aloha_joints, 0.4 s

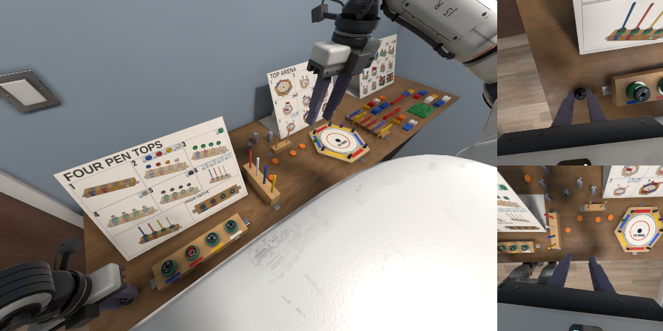R joints 120 84 -94 115 -76 111 -137, 340 -411 308, 0 0 -100, -17 -98 0, 44. L joints 87 52 -121 126 -112 65 -103, 321 215 18, 0 0 -100, -4 -100 0, 29. Torso joints 384. Base. Head -34 51. Camera 133 -43 567, 52 -36 -77, -56 -83 0
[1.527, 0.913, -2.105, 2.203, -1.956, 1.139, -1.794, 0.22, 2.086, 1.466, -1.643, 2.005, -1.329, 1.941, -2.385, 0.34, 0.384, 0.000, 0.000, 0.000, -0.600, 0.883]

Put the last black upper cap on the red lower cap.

[1.569, 0.905, -2.070, 2.241, -1.901, 1.186, -1.775, 0.00, 2.086, 1.466, -1.644, 2.004, -1.329, 1.940, -2.386, 0.34, 0.384, 0.000, 0.000, 0.000, -0.598, 0.884]
